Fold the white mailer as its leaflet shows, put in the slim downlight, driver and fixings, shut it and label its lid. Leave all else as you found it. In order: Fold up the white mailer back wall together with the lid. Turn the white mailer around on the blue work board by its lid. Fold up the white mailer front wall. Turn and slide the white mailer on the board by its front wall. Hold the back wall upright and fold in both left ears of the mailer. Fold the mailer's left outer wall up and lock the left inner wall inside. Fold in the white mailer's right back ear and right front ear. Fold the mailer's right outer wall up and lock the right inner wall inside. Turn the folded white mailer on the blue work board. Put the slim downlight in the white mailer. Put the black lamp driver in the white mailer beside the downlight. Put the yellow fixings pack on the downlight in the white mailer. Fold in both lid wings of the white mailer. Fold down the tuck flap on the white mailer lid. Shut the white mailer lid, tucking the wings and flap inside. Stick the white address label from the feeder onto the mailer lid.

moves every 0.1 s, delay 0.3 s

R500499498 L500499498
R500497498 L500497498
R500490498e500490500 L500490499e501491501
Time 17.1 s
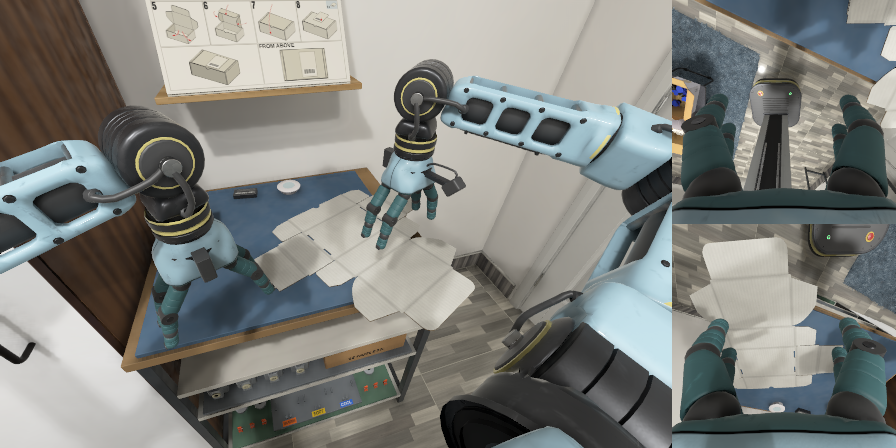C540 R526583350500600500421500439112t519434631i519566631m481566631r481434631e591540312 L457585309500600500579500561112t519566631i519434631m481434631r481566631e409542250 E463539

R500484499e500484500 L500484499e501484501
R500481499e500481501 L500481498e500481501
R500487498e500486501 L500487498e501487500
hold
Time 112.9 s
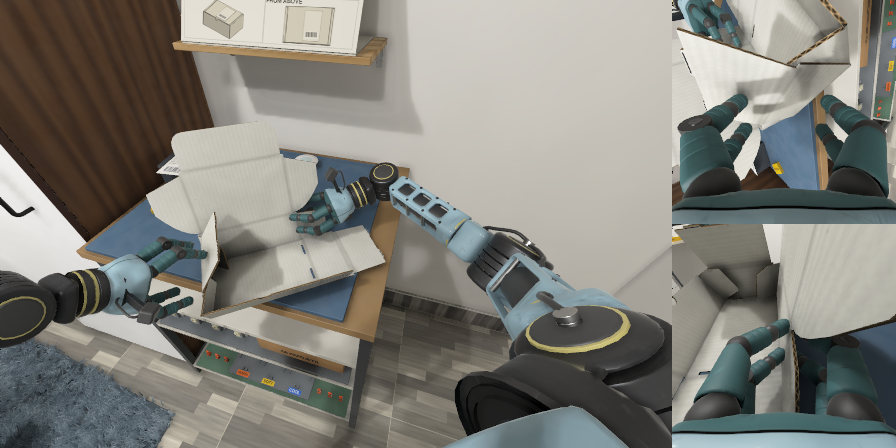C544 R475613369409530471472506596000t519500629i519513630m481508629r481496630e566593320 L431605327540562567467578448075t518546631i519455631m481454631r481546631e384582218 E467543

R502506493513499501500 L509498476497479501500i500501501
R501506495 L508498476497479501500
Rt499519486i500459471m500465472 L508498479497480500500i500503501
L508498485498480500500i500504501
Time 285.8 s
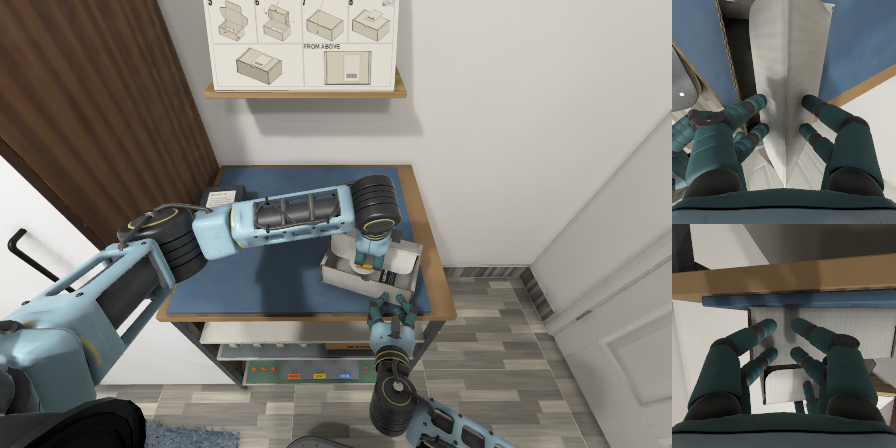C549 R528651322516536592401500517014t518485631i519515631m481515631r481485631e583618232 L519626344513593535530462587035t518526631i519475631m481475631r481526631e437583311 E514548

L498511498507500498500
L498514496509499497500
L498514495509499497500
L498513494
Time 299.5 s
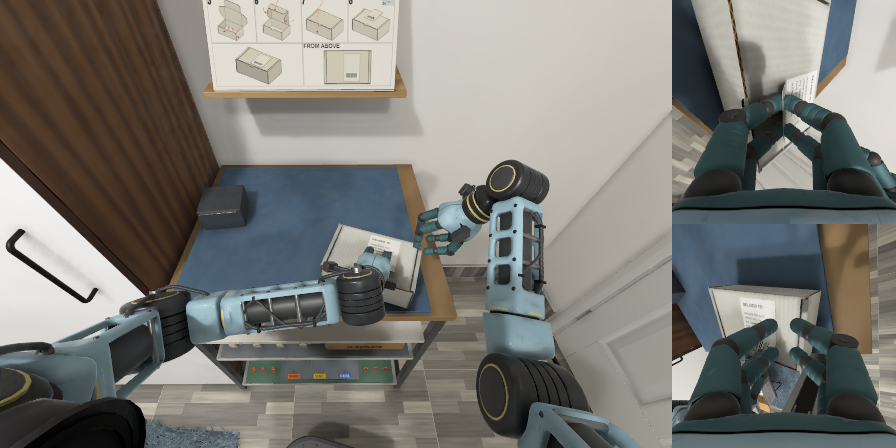C549 R547627349457588518584547473012t518486631i519514631m481514631r481486631e557604268 L520636338524568569522427565000t519505630i519495630m481496631r481505630e431607291 E514548

R475504506e499498502
R466506508e496496504
R464506509e496495504
R466508508e494495504
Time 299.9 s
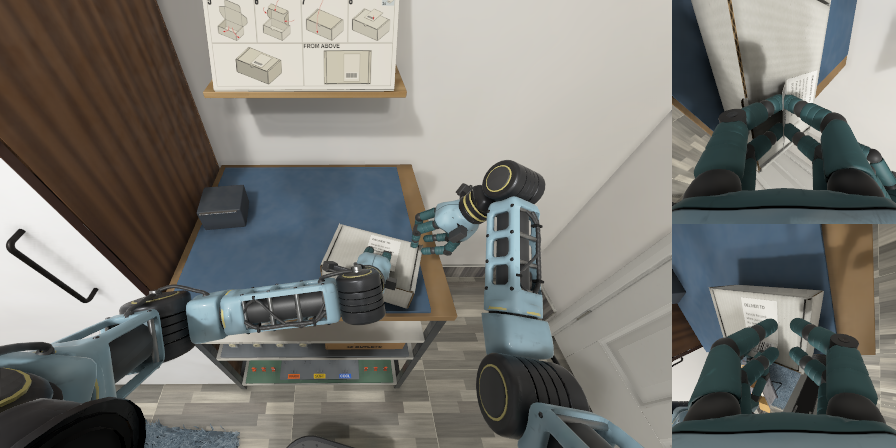C549 R544627349457588518584547473012t518486631i519514631m481514631r481486631e557604268 L520636338524568569522427565000t519505630i519495630m481496631r481505630e431607291 E514548

R470509508e493496504
R475510507e495496504
R479510506e499496504
R484511504e501497503
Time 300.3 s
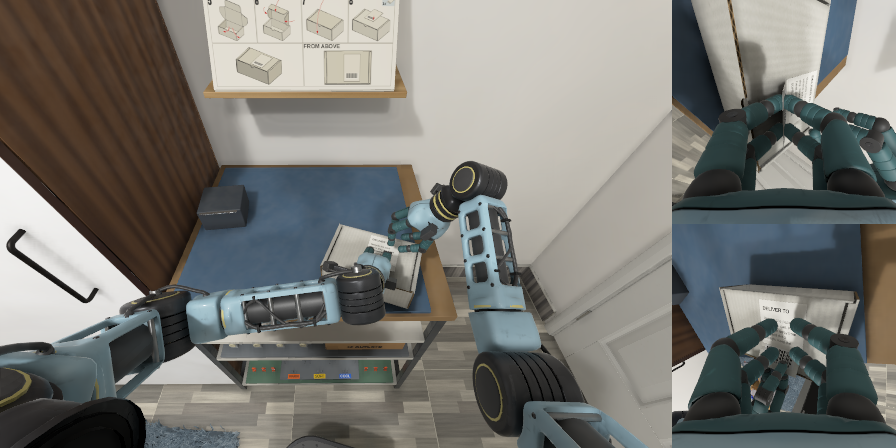C549 R532630353457589518584546473012t518486631i519514631m481514631r481486631e556603269 L520636338524568569522427565000t519505630i519495630m481496631r481505630e431607291 E514548

R489511502
R495510501
R498509500
R500508499
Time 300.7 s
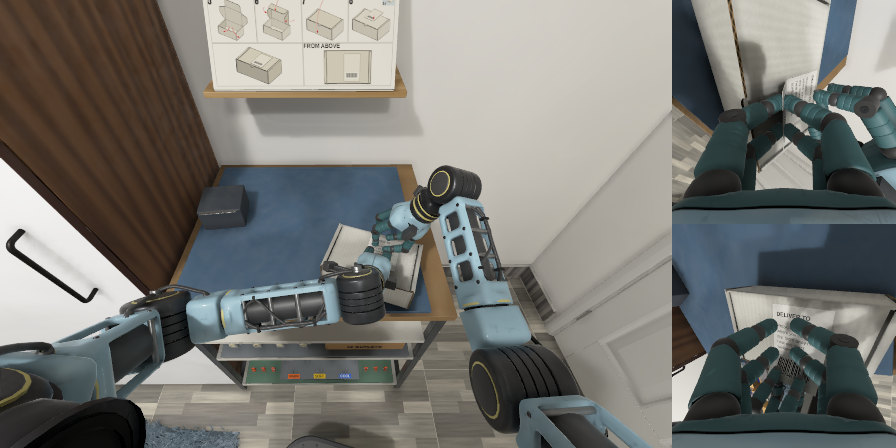C549 R525634355457589518584546473012t518486631i519514631m481514631r481486631e554602271 L520636338524568569522427565000t519505630i519495630m481496631r481505630e431607291 E514548

R500508499
hold
Rm500503501
Ri500503501m500505502
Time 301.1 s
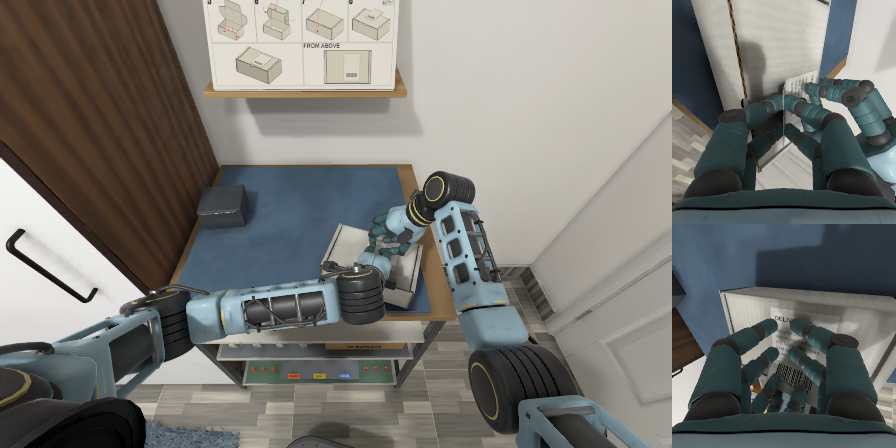C549 R524637356457588518584547473011t518486631i519513631m481512630r481486631e554602270 L520636338524568569522427565000t519505630i519495630m481496631r481505630e431607292 E514548

Ri500504501
Rm500506503
Ri500505502m500507503
Ri500506502m500508503 Lt500476485r500462466
Rm500509503 Lt500481490i500531477m500533475r500469477
Ri500506502m500509503 L500498499t500493497i500512494m500513494r500488494
Ri500507503m500510504 L500497500t500501500i500499500m500499500r500501500
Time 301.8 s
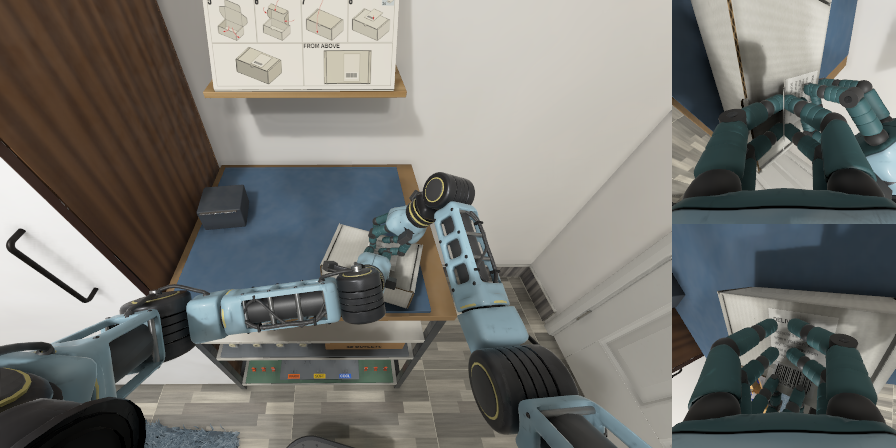C549 R524637356457588518584547473009t518486631i519512630m481510629r481486631e554602271 L520636339524568569522427565000t519505630i519495630m481496631r481505630e431607292 E514548

Rm500510504 L500497500t500503500i500497500m500497500r500503500
Rm500511504 L500496499t500505500i500495500m500495500r500504500
Ri500507503m500511504 L499495497t500508500i500492500m500491499r500508500
L497493493i500491499m500491498r500506500
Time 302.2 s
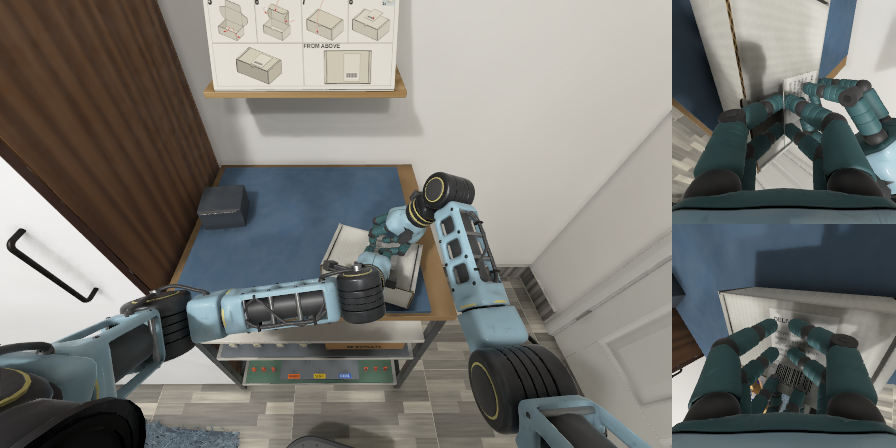C549 R524637356457588518584547473010t518486631i519512630m481511630r481486631e554602271 L520636339524568569522427565000t519506631i519494631m481494632r481507631e431607292 E514548

Ri500507502m500511503 L496491488i500493499m500493498
Ri500508502m500512503 L494489482r500502500
L492486476i500500498
Ri500509503m500514504 L490484471i500503498m500501500
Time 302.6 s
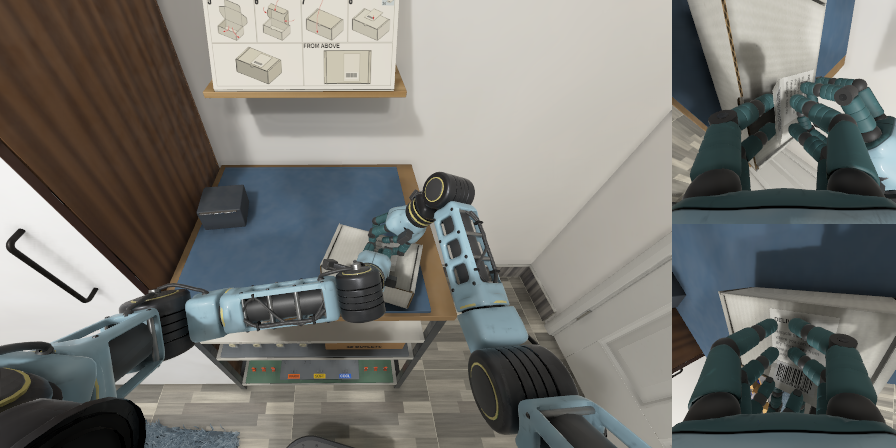C549 R524637356457588518584547473010t518486631i519512631m481512631r481486631e554602270 L519635338524568569522427565015t519514631i519483632m481483631r481514631e431607292 E514548

Ri500509503m500516505 L488482467m500503500
R501505499i500506502m500518506 L488482467i500505497m500504500
Ri500497499m500521507 L491486475i500507497
Ri500495498m500523507 Li500507497
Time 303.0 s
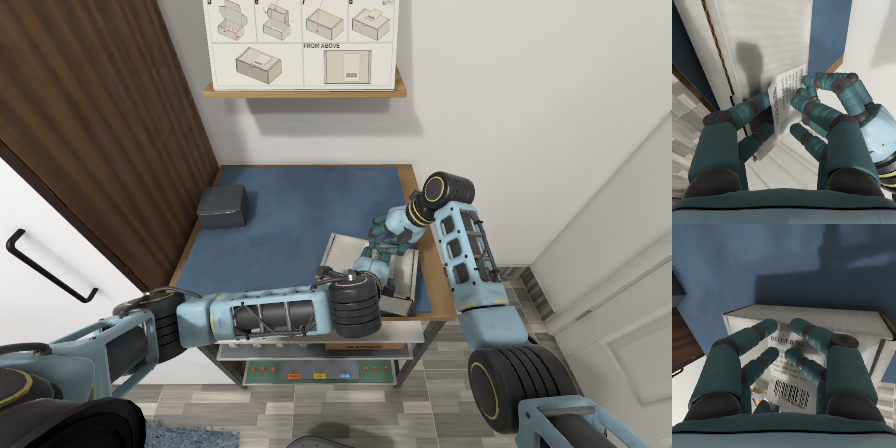C549 R524637356456588517584547473014t518486631i519517632m481508629r481486631e554602271 L517630331525568569522426564020t519515631i519479632m481481630r481515631e429607291 E514548

Ri500495498m500522505 Li500505498m500501500
Li500504499m500501501
Rm500520504 Li500502500
Rm500520504
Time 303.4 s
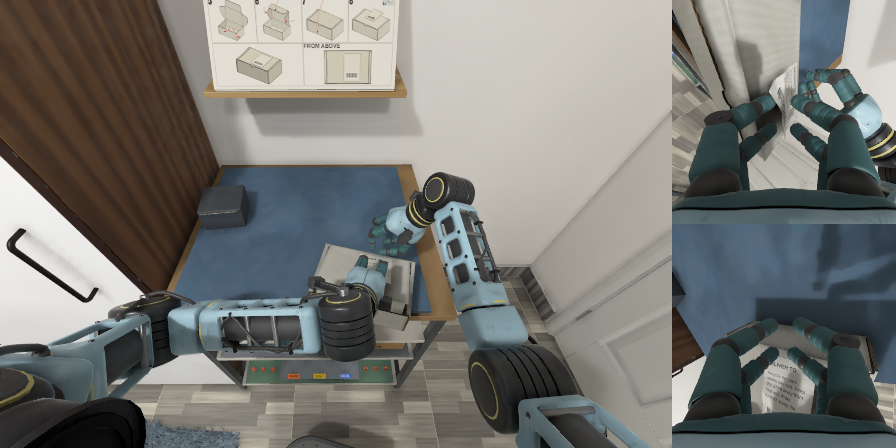C549 R524637356456588518584547473014t518486631i519516632m481512631r481486631e554602271 L514626324525568569522427564014t519515631i519485630m481484630r481515631e427608290 E514548

Rm500521504 Li500500501
L501500500i500499501
L502500500i500498501
Rm500522504 Li500498501
